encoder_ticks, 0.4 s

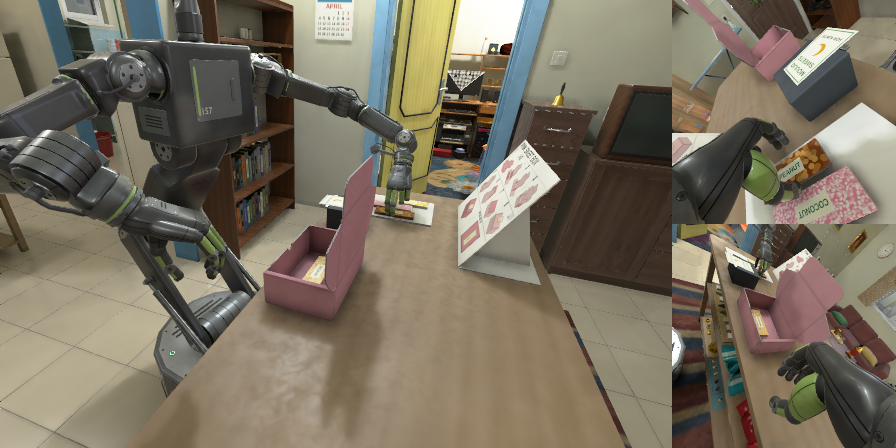R joints 3 70 3 99 102 -71 -51, 411 -394 926, 5 7 -100, 57 82 9, 31, tips 15 23 124, 21 70 125, 4 70 125, -13 70 121, -27 72 109. L joints 65 52 -83 66 120 -58 -83, 519 294 806, 6 0 -100, -17 98 -1, 57, tips 15 -11 124, 24 -83 126, 7 -83 126, -10 -40 66, -21 -39 60. Torso joints 418. Base. Camera 806 -679 1240, -40 80 -45, 88 47 5
2082,2842,2086,3173,3213,1243,1472,31,15,23,124,21,70,125,4,70,125,-13,70,121,-27,72,109,2790,2636,1098,2803,3413,1387,1104,57,15,-11,124,24,-83,126,7,-83,126,-10,-40,66,-21,-39,60,418,0,0,2048

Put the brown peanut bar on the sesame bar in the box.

2082,2842,2086,3174,3213,1243,1472,31,16,23,124,21,70,125,4,69,125,-13,70,121,-27,72,109,2785,2629,1099,2801,3409,1394,1107,57,15,-11,125,24,-84,126,7,-84,126,-10,-40,66,-21,-39,60,418,0,0,2048
